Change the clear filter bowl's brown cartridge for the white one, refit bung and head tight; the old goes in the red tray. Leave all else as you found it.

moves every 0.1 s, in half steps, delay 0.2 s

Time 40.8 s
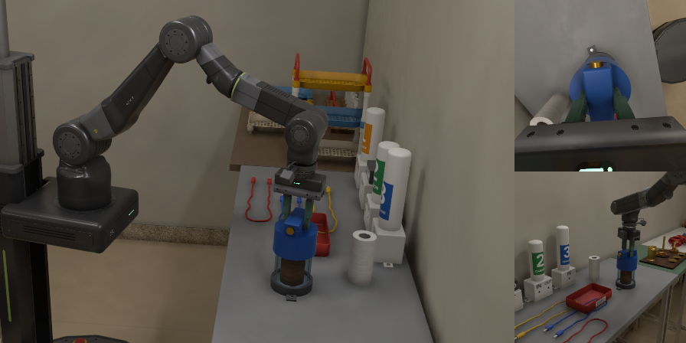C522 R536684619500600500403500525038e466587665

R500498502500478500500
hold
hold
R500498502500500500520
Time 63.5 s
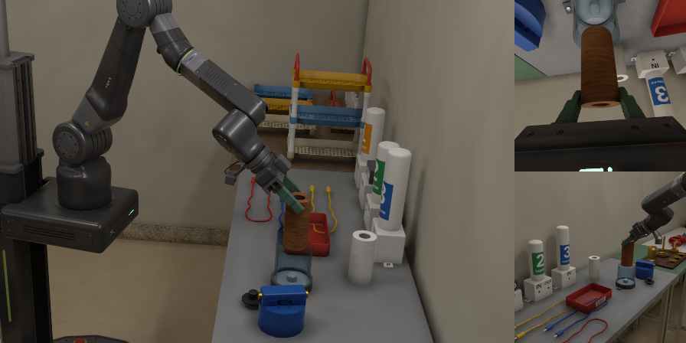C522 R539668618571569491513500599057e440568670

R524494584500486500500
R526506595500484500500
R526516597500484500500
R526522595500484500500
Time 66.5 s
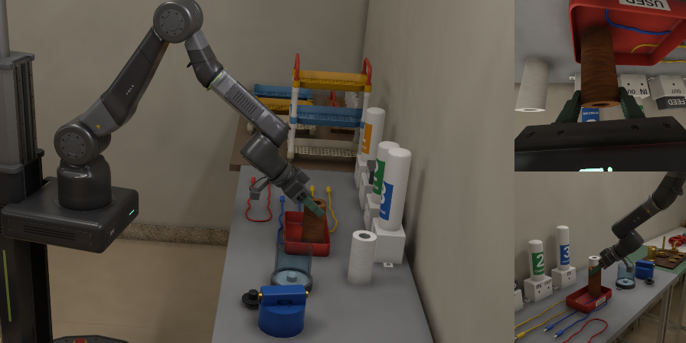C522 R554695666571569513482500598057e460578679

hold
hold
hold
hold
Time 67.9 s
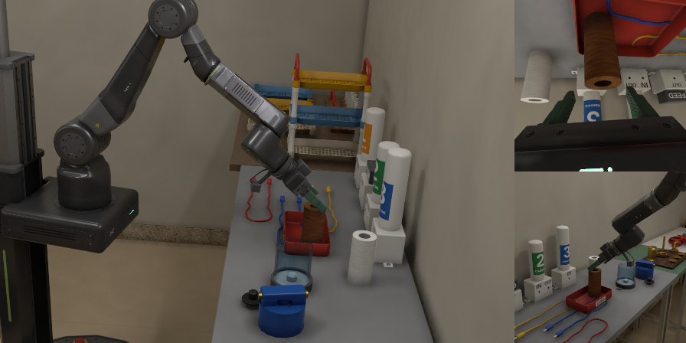C522 R555688664571569512484500599082e456575680

R534496398500512498500
R535502400499514496500
R536508410499514496500
R530512434500510498500
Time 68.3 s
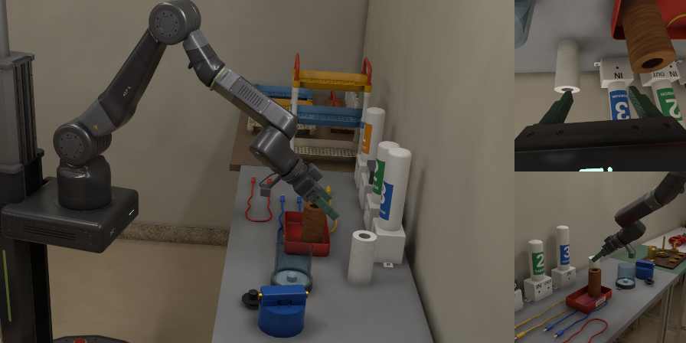C522 R562684644573568506493499600090e459579673

R522512459500506500500
R513504484
R502500498498502498500
hold
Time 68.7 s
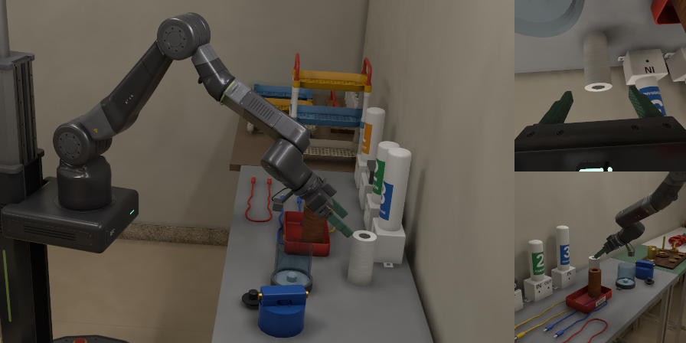C522 R569687628574567500500499600090e465586666

hold
hold
hold
R514512500500500500494
R531526499
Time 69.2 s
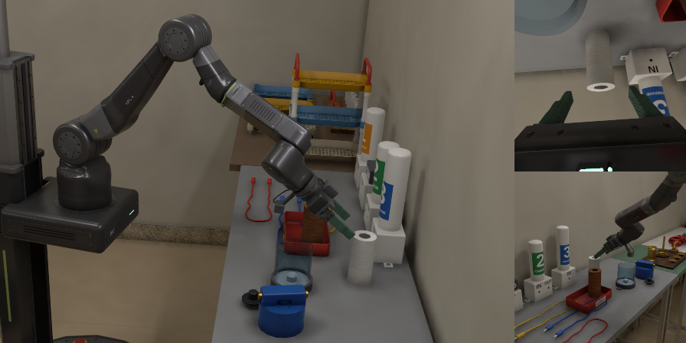C522 R569687628575567499501500600090e465586666

R542538500
R546538501
R536532501
R522520501
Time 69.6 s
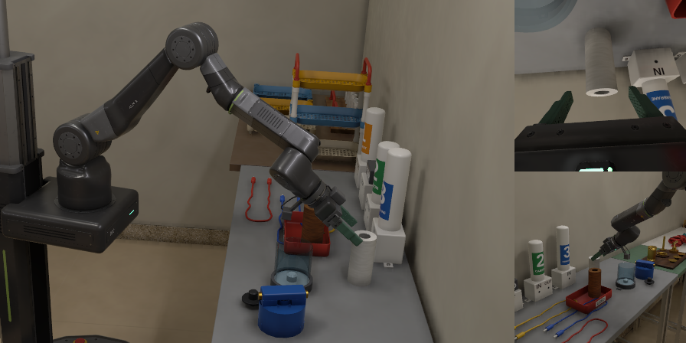C522 R575693628574567499501500600090e470592665

R508506501
hold
R498498502
R498498502500500500460
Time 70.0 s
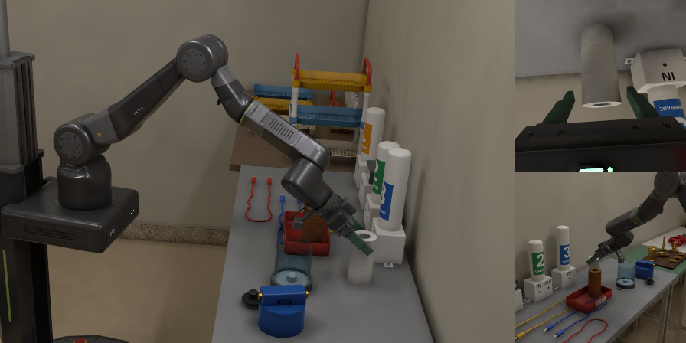C522 R581698628574567499501500600084e475597664

R500500500500500500460
R498498500500500500460
R498498502
hold
R498498502500500500460
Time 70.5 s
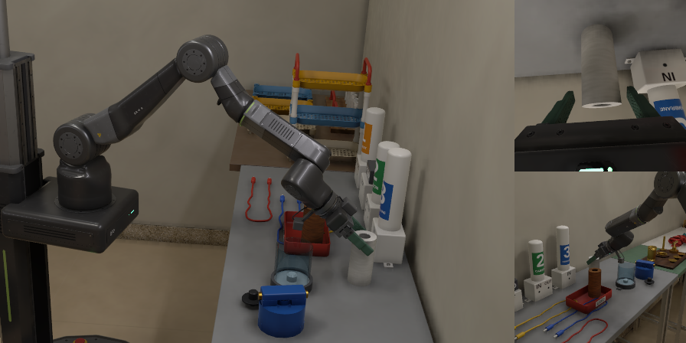C522 R581698628574567499501500600076e475597664

R498498500500500500490
R498498500500500500490
R498498502500500500490
hold
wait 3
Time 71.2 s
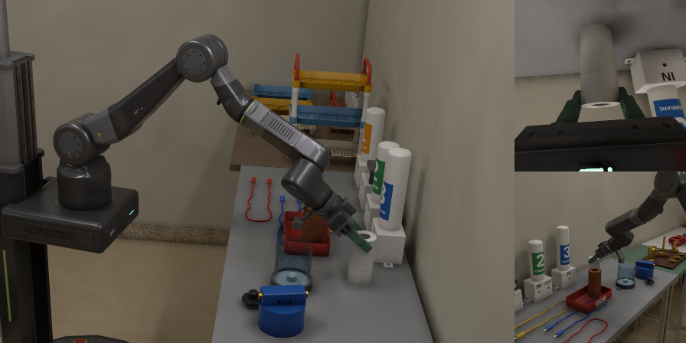C522 R581698628574567499501500600056e475597665

hold
R498478500
R494456499500502500500
R480432497500504500500
R464418495500504500500
R449414490500506500500
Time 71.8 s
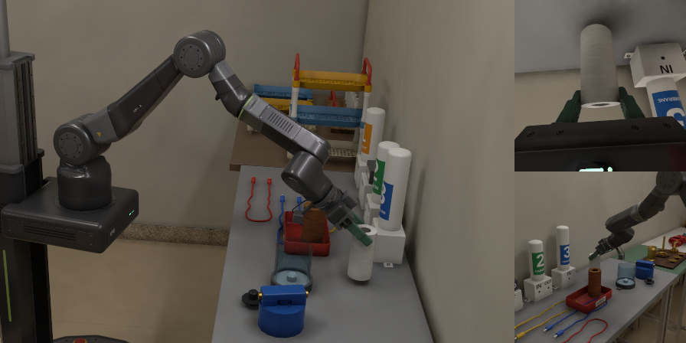C522 R580692628574567499502500600056e474595665

R435420486500506500500
R425428485498506500500
R418436483500506500500
R412446481500506500500
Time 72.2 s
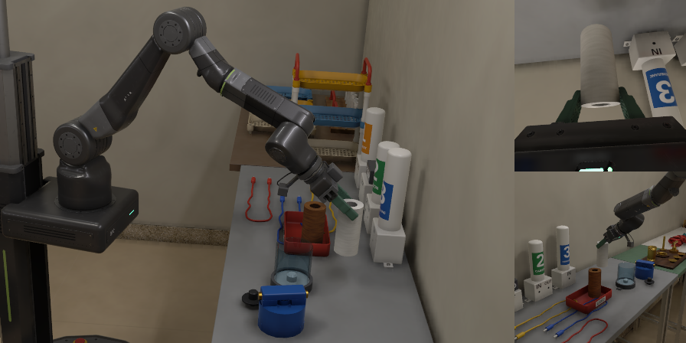C522 R568674625574567496506500600056e461582668

R410458480500506500500
R412476483500506500500
R420496484500504500500
R443522487500504500500
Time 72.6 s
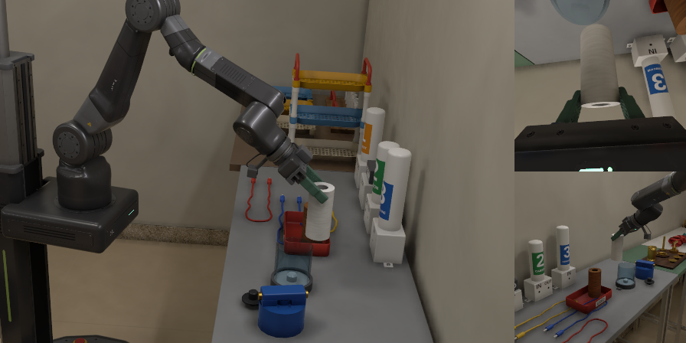C522 R549663621574567492511500599056e445571671

R469548493
R486572500
R496584499
R498580500
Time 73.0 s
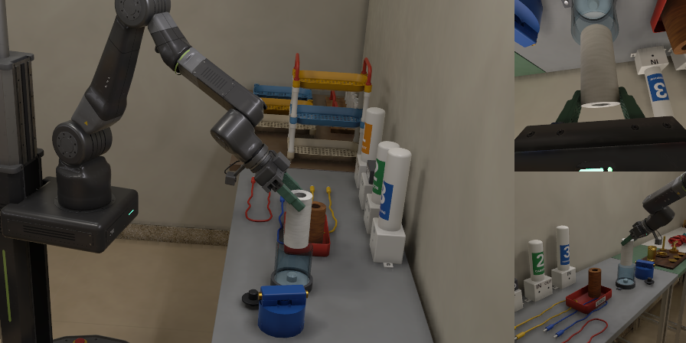C522 R539670618574566490513500599056e440568669

R498566502
R497548504
R498534502
R498526502
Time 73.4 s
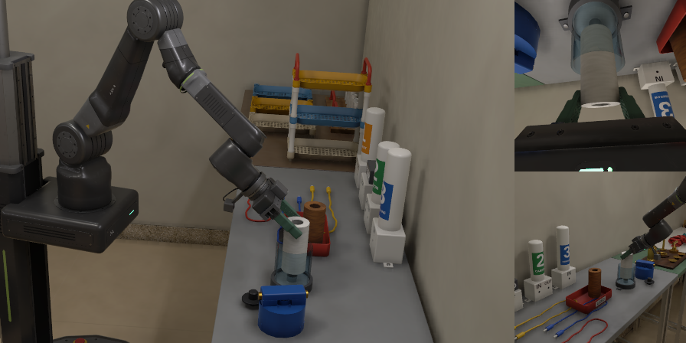C522 R539687618574567490513500599056e448575663

R498524502
R498514502
R498506502
hold
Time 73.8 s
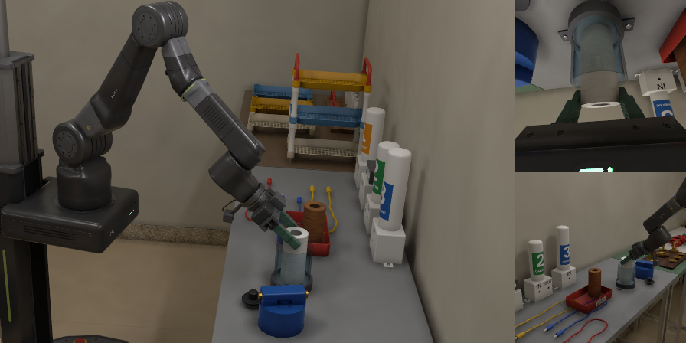C522 R539693618574567490513500599056e451578659

hold
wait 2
R500500502500502500526
hold
hold
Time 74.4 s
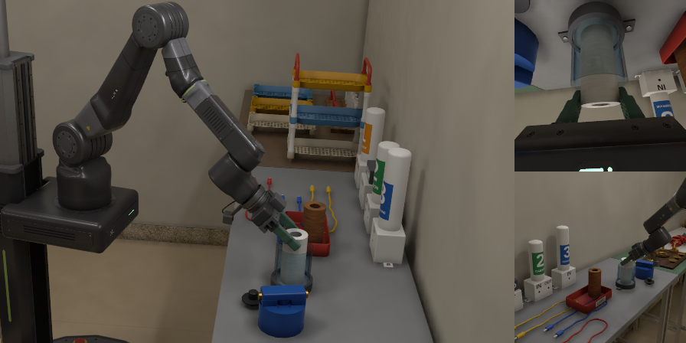C522 R539694618574567490513500599056e451578659

hold
hold
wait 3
R485486504
R471472506
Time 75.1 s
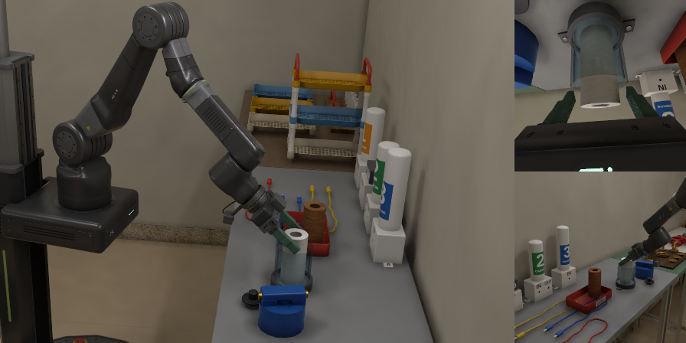C522 R539694618574567490514500599082e451578659

R458464508
R453462505500500500472
R446470498500504502500
R439484489500508502500
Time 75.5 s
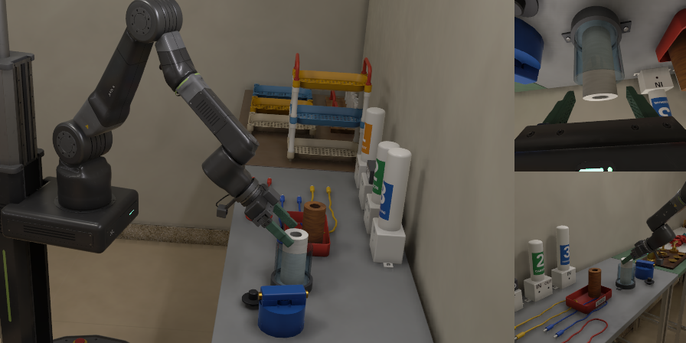C522 R533689619574567490514500599082e446574661

R431508473500510502500
R425532458500512502500
R431550451502512502500
R439558448502512502500
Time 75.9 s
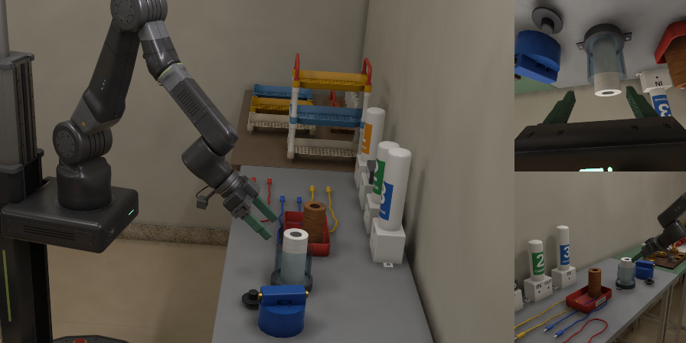C522 R520686616572567486519500598082e438570662

R451562450500512502500
R460560456500512502500
R477550468500510502500
R491534480
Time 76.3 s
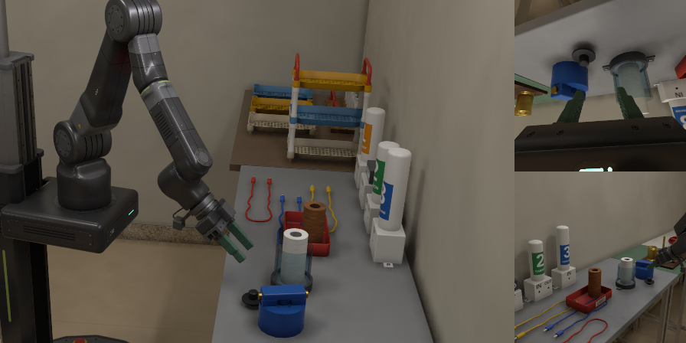C522 R507698605570569480528500596054e437574650

R497516491500502500500
hold
hold
hold
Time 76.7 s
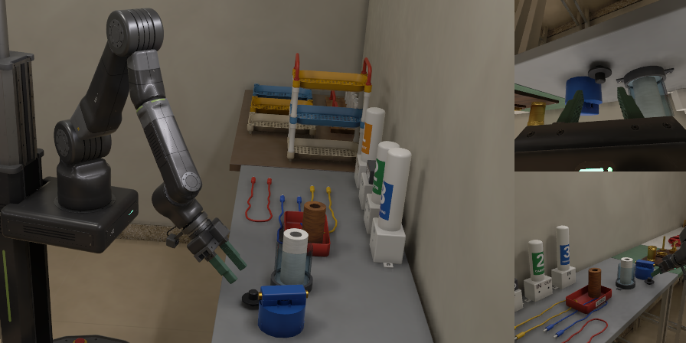C522 R504707599568569477533500595054e439580642

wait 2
R499498504
hold
R499496504
hold
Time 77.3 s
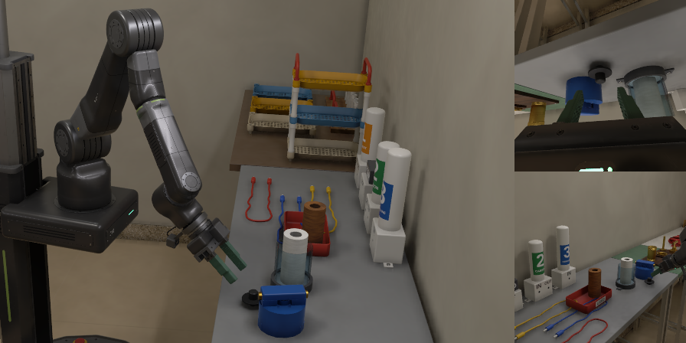C522 R504707599568569477533500595054e439579643

hold
hold
R513514496500500500494
R528528492
R540540488
